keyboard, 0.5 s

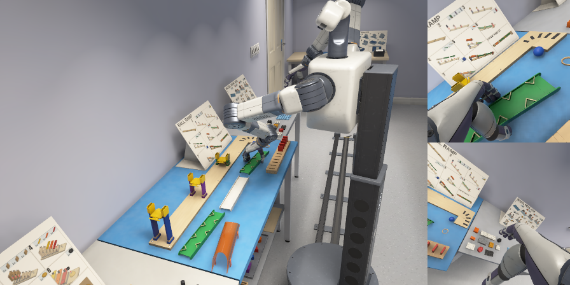R 441 509 1810, 0 100 0, -81 0 58, 96, tips 15 -12 123, 21 106 124, 4 106 125, -13 107 122, -28 104 102. L 156 823 1516, 7 99 10, 83 0 -56, 67, tips 15 -6 124, 20 -88 125, 4 -88 125, -12 -89 122, -28 -91 109. Base. Camera 842, -4 42 91, 100 9 0

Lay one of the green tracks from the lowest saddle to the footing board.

L> f1 x14 thumb 0 -7 0 index 1 8 0 middle 0 8 0 ring 0 9 0 little 1 9 1
